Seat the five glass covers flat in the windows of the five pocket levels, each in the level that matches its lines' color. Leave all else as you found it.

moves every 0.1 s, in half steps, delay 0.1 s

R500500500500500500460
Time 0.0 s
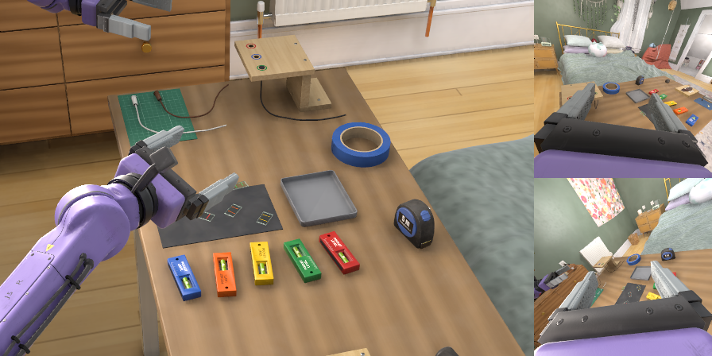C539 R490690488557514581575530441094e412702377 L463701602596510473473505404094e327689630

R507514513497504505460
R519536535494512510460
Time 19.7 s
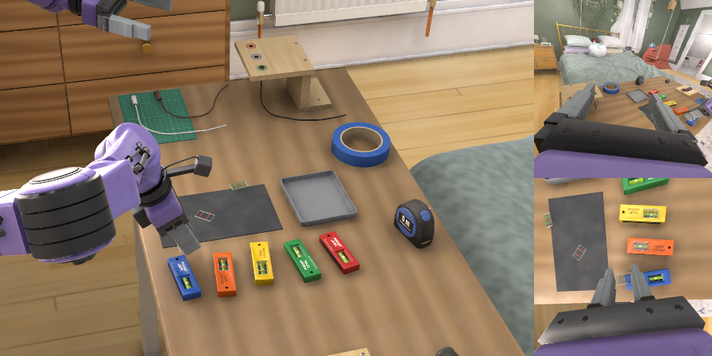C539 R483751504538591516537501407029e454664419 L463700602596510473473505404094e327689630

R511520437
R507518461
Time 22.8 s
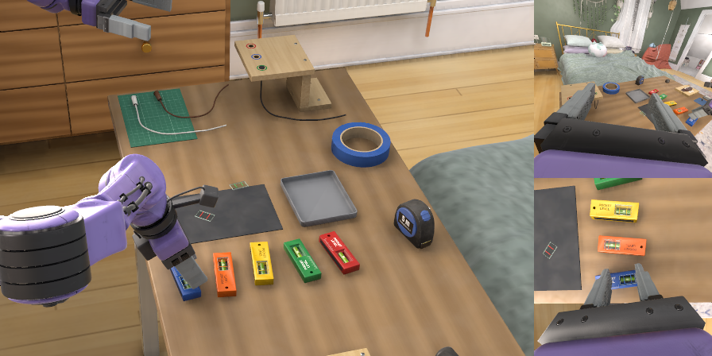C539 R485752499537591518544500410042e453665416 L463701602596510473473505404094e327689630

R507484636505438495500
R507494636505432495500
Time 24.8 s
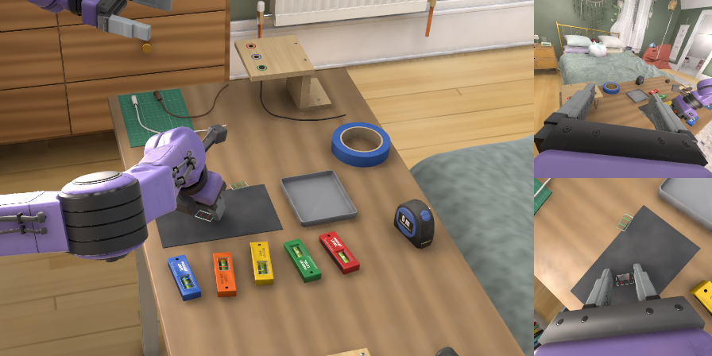C539 R488758538520587545592500460038e464675439 L463701602596510473473505404094e327689630

hold
R500500500500500500497
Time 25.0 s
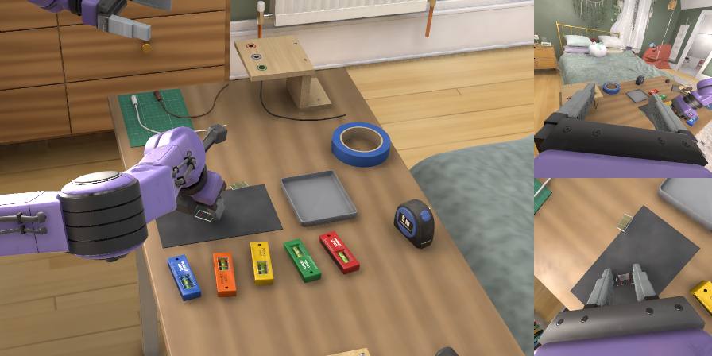C539 R488758538520587545592500460035e464675439 L463701602596510473473505404094e327689630

hold
R500500500500500500497
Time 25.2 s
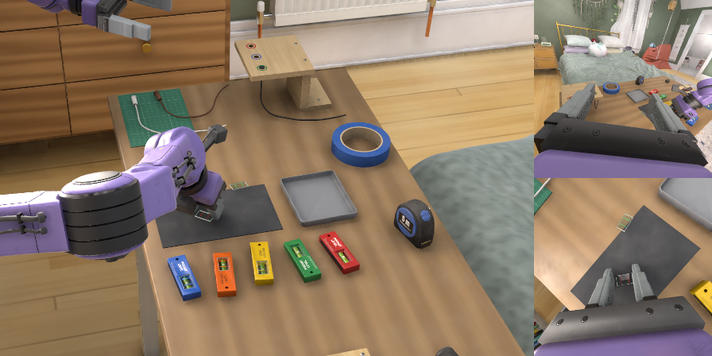C539 R488758538520587545592500460033e464675439 L463701602596510473473505404094e327689630

hold
R500500500500500500497
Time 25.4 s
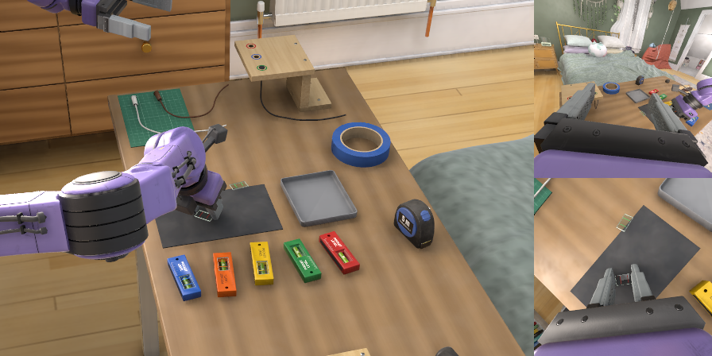C539 R488758538520587544592500460030e464675439 L463701602596510473473505404094e327689630

hold
hold
R522480490500506500500
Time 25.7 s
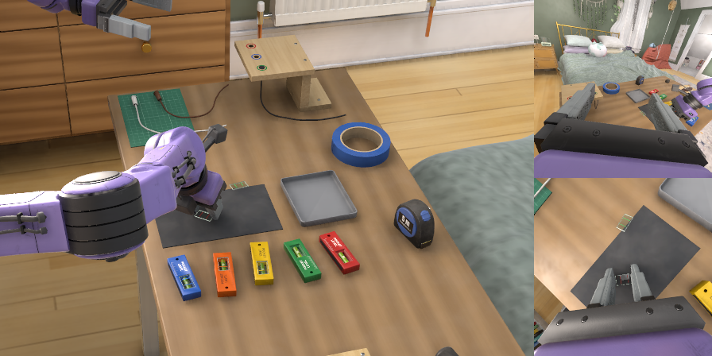C539 R488758538520587544592500460029e464675439 L463701602596510473473505404094e327689630

R547462480500512500500
R586454465500522500500
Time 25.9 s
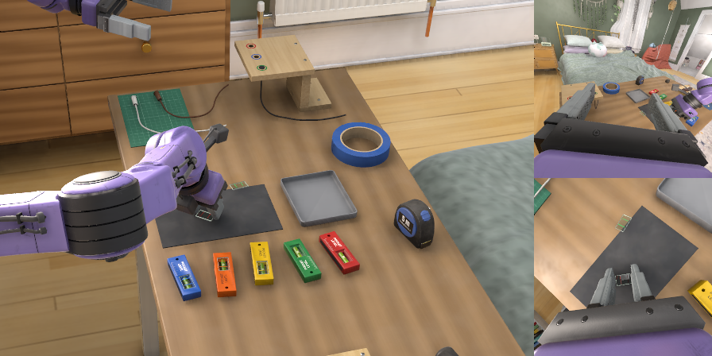C539 R491756537521587544590500457029e463674438 L463701602596510473473505404094e327689630

R610462454500530502500
R635474444500536502500
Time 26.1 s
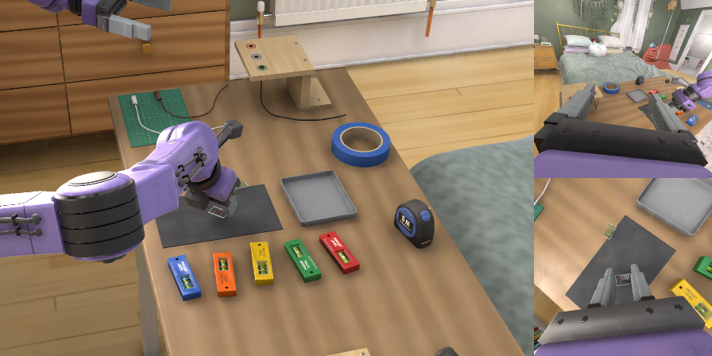C539 R499752533524587542587500451029e463673436 L463701602596510473473505404094e327689630

R642484442500540500500
R642492441500544500500
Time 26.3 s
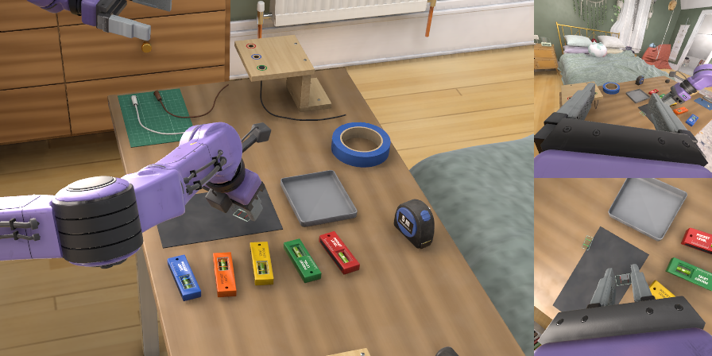C539 R511750528528587539581501441029e463674435 L463701602596510473473505404094e327689630

R636498442500546498500
R627502446500544498500
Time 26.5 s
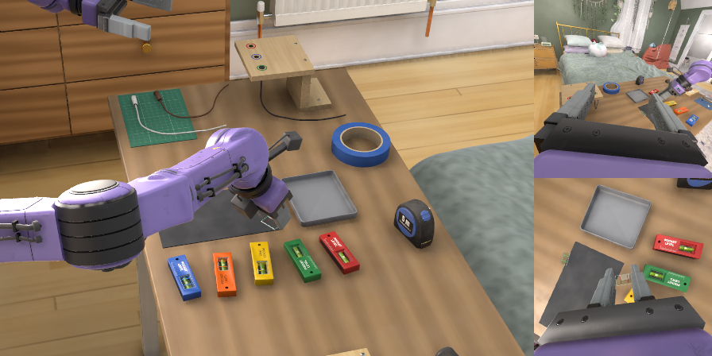C539 R523750523533588535572501431029e463676436 L463701602596510473473505404094e327689630

R615506449500542498500
R601510457500538500500
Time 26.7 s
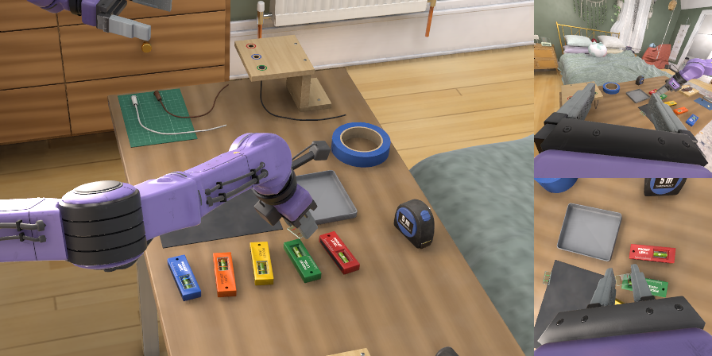C539 R533750518537588531563500422029e464677438 L463701602596510473473505404094e327689630

R586512463500536500500
R567514471500530498500
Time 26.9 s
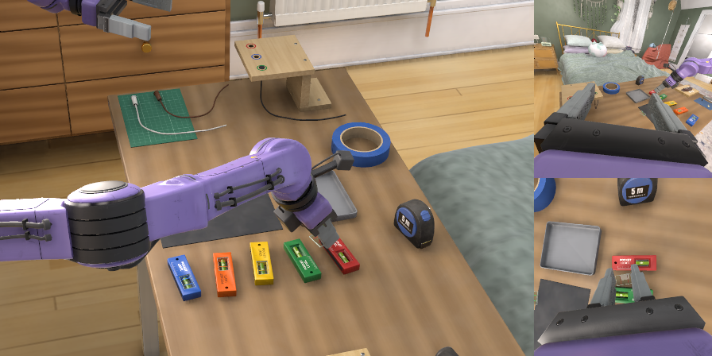C539 R541751515540588527554501416029e465680441 L463701602596510473473505404094e327689630

R551516479500524498500
R532514488500514498500
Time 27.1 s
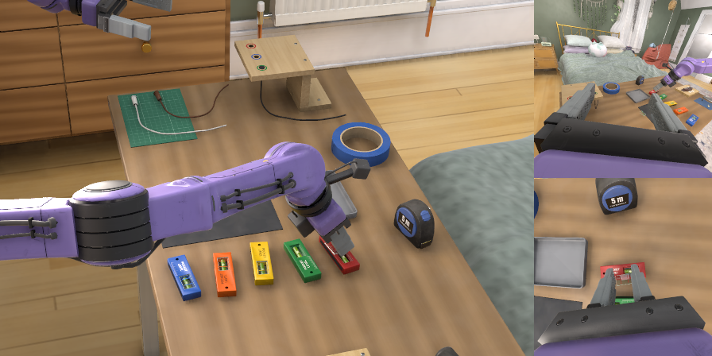C539 R546753512542588523547501412029e465681443 L463701602596510473473505404094e327689630

R517514494500508498500
hold
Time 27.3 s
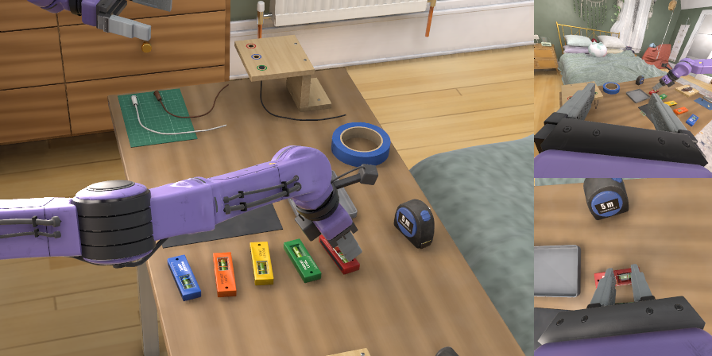C539 R548754512543588522545500411029e465683444 L463701602596510473473505404094e327689630

hold
hold
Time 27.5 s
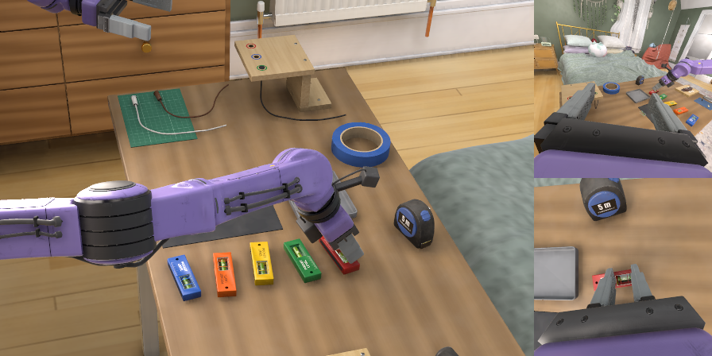C539 R548754512544587522544500410029e465683445 L463701602596510473473505404094e327689630

R500500500
hold
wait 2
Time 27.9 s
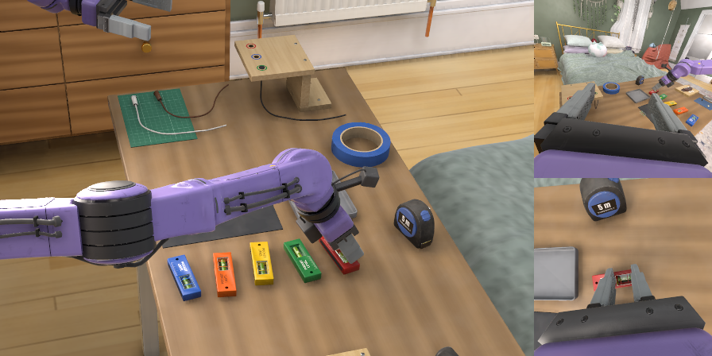C539 R548754512544587522544500410029e466683445 L463701602596510473473505404094e327689630

hold
R502502500
R502504500500502500500
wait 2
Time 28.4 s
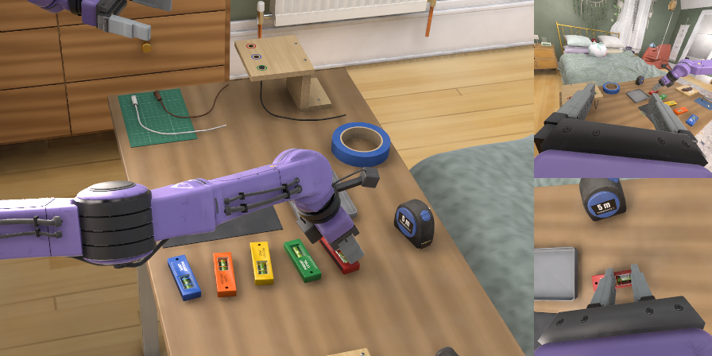C539 R549755512544587521544500410029e466683445 L463701602596510473473505404094e327689630

hold
R500500500500500500505
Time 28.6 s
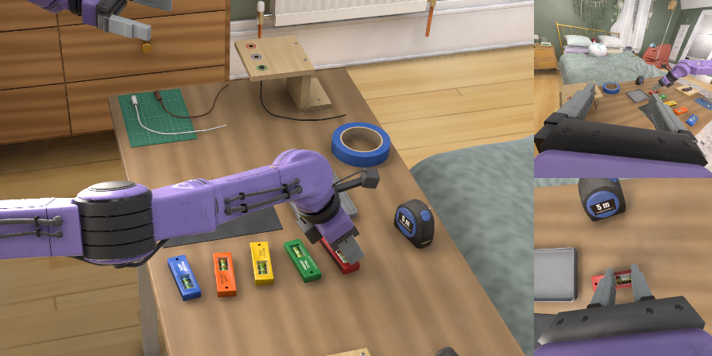C539 R549755512544587521543500410029e466683445 L463701602596510473473505404094e327689630

hold
hold
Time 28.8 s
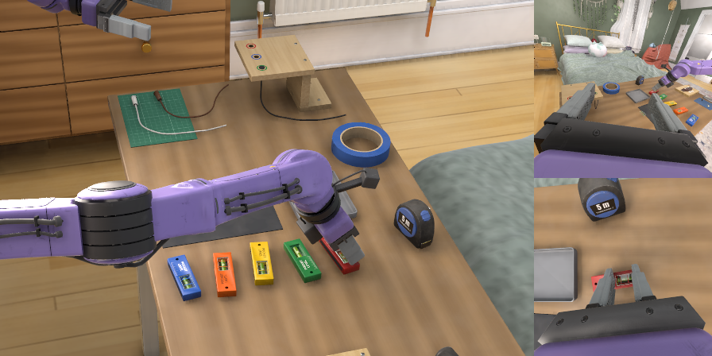C539 R549755512544587521543500410034e466683445 L463701602596510473473505404094e327689630

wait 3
R485486516499488502508
R465474535499476502500
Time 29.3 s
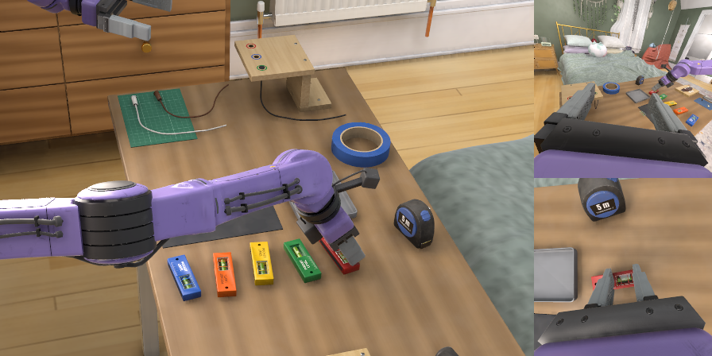C539 R549755512544587521544500410034e466683445 L463701602596510473473505404094e327689630

R441468560499458504500
R421474579499444504500
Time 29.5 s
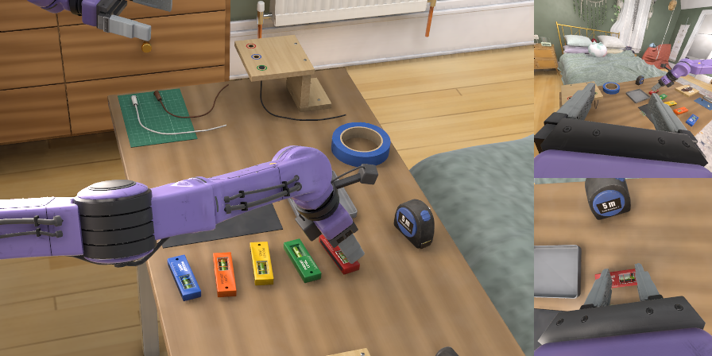C539 R546753515541588524551500414042e465681445 L463701602596510473473505404094e327689630

R407482591497430505500
R399488599495422505500
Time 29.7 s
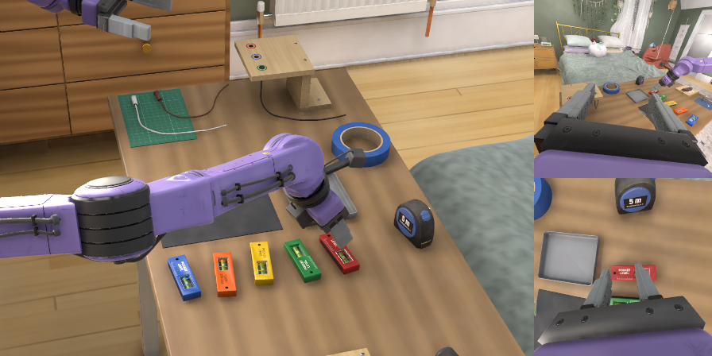C539 R539750522536588530565500424042e465681445 L463701602596510473473505404094e327689630

R397494599495416505500
R397500599493412506500
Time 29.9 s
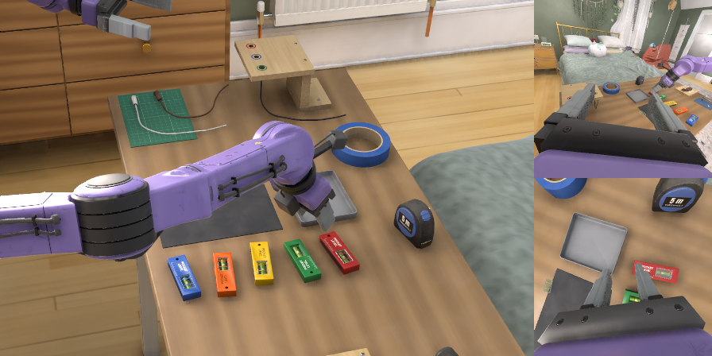C539 R530750531527590536580500441042e465681447 L463701602596510473473505404094e327689630

R401502592493410506500
R404506587493412506500
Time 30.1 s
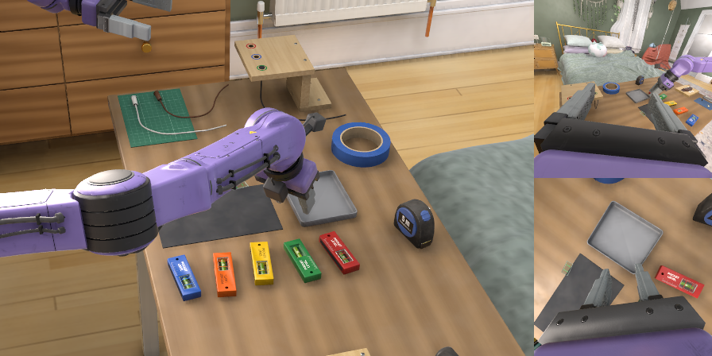C539 R522749539515591539593500463042e465683452 L463701602596510473473505404094e327689630

R412508577495416503500
R420512569494420501500
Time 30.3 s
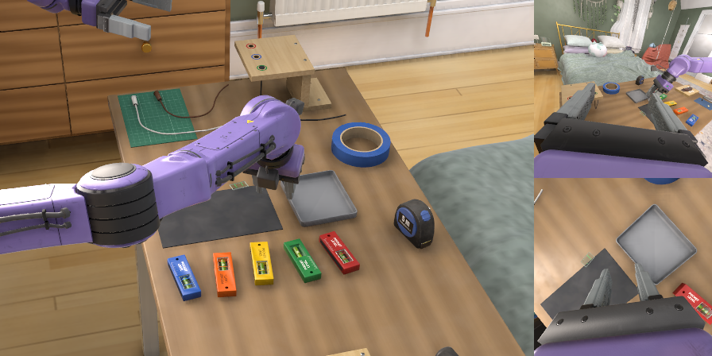C539 R514750547504592539599501489042e465685458 L463701602596510473473505404094e327689630

R434514557496426499500
R442516547496434501500
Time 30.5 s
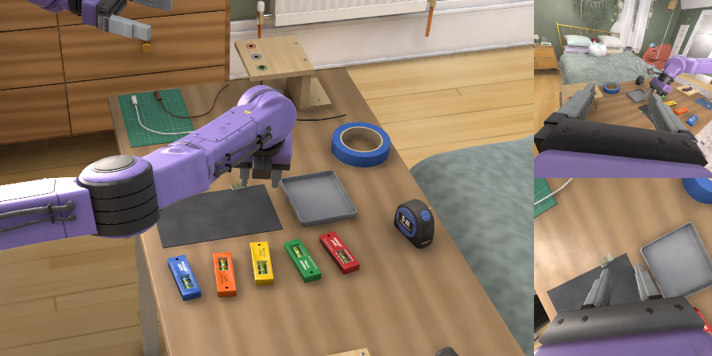C539 R507751553494593537599501512042e464687465 L463701602596510473473505404094e327689630

R457518535496448499500
R467518525498460499500
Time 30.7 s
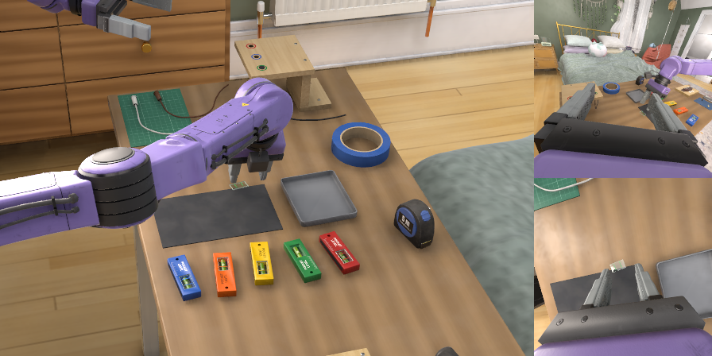C539 R502753557487593534595502531042e462689471 L463701602596510473473505404094e327689630

R481516515498474499500
R489512507
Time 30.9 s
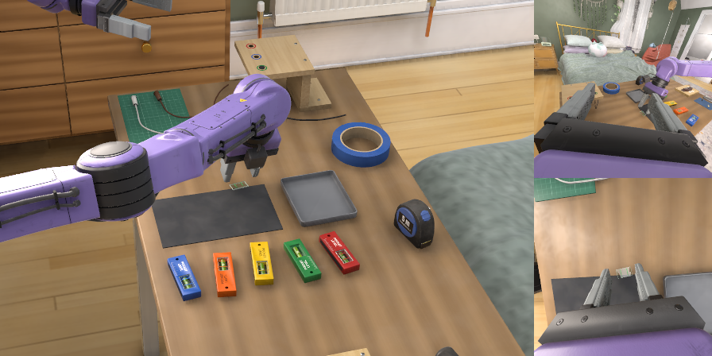C539 R500754559484593532591502541042e461690474 L463701602596510473473505404094e327689630

R497506503500494500500
hold
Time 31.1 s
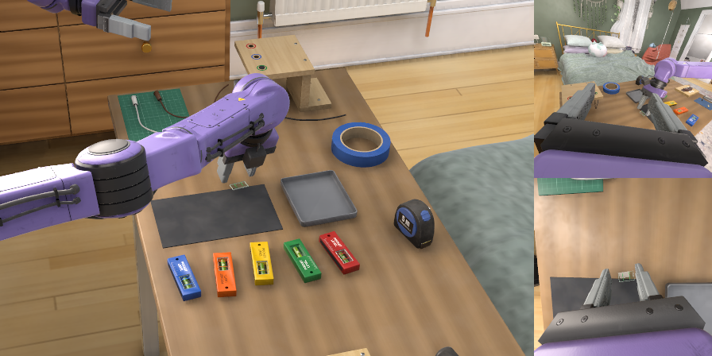C539 R499755559483594531589502545042e460691475 L463701602596510473473505404094e327689630

R500500500
hold
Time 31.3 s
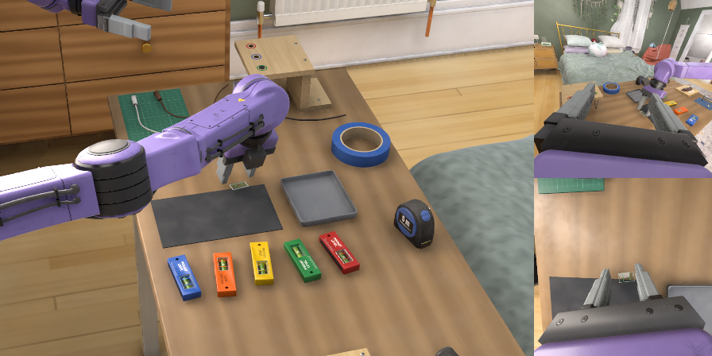C539 R499755559482593531589502545042e460691475 L463701602596510473473505404094e327689630

hold
R504510501498504500497
R506520501
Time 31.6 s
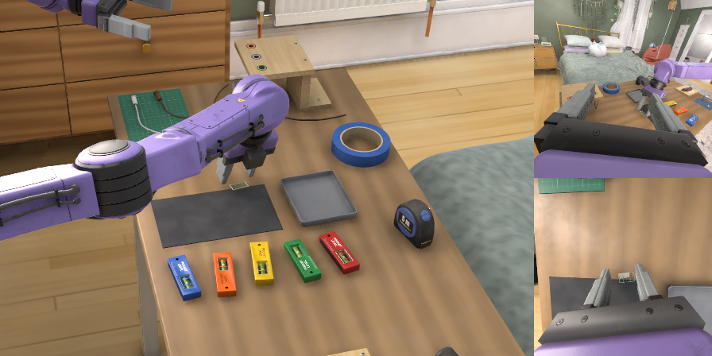C539 R499755559483593531589502545041e460691475 L463701602596510473473505404094e327689630

R506524501498504499500
R504518501
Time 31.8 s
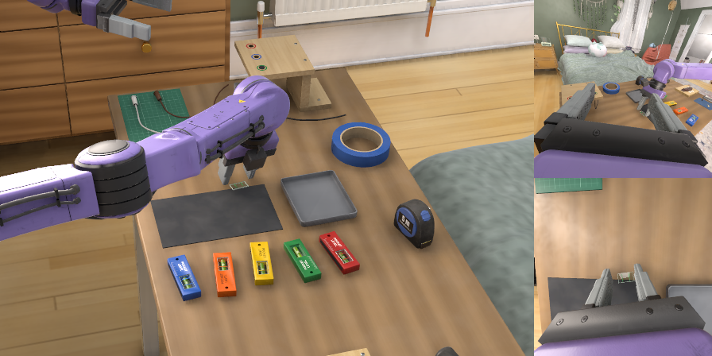C539 R499757560483594530590502544039e460692476 L463701602596510473473505404094e327689630

R502510500
hold
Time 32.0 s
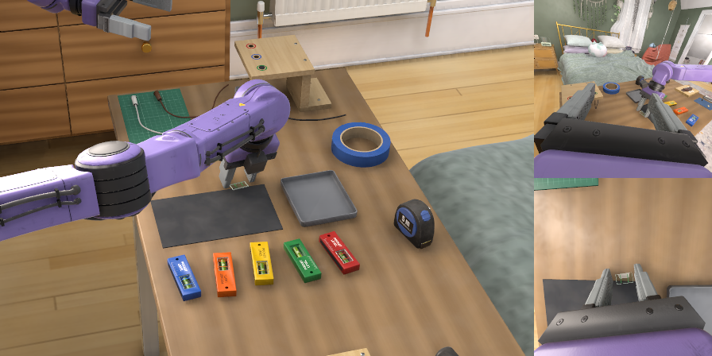C539 R500759560484594530590502543039e460693477 L463701602596510473473505404094e327689630

R500502498500500500497
R500502500500500500496
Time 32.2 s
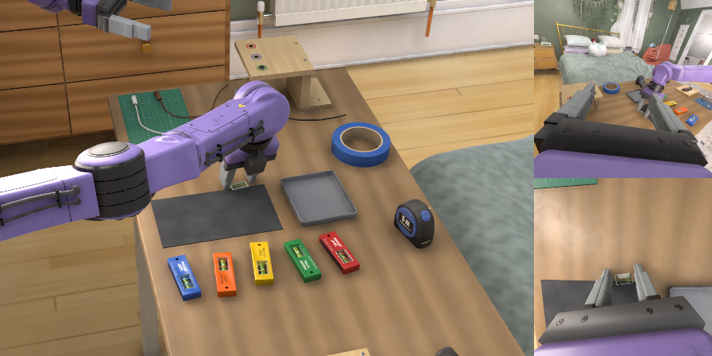C539 R500759560484594530590502543038e460693476 L463701602596510473473505404094e327689630

hold
R502502500500500500497
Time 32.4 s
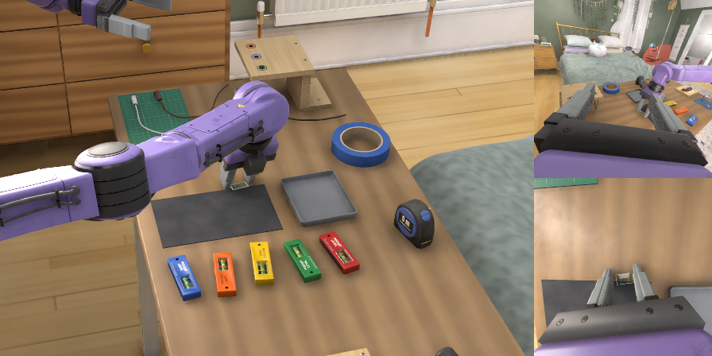C539 R500759560484594530590502543035e460693477 L463701602596510473473505404094e327689630

hold
R502502500500500500497
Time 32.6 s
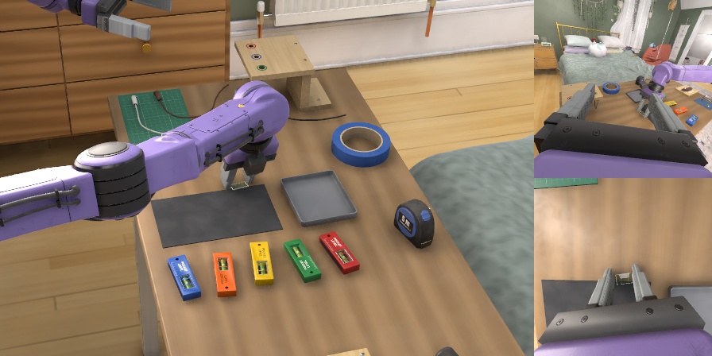C539 R500759560484594530590502543032e460693477 L463700602596510473473505404094e327689630

hold
R502502500500500500497
